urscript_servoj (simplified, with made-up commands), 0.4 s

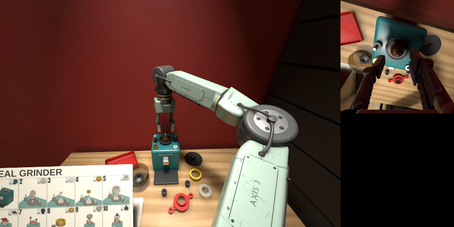R joints 24 117 -81 86 -63 100 31, 701 214 238, 0 0 -100, 58 -82 0, 47. Torso joints 600. Base. Camera 242 30 578, 83 29 -47, 33 -94 0
servoj([0.4110, 2.0441, -1.4213, 1.4933, -1.1035, 1.7422, 0.5450])
rq_move(156)
set_torso([0.600])
set_base([0.000, 0.000, 0.0000])

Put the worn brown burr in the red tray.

servoj([0.4220, 2.0108, -1.4468, 1.5437, -1.1318, 1.6956, 0.5634])
set_base([0.000, 0.000, 0.0001])
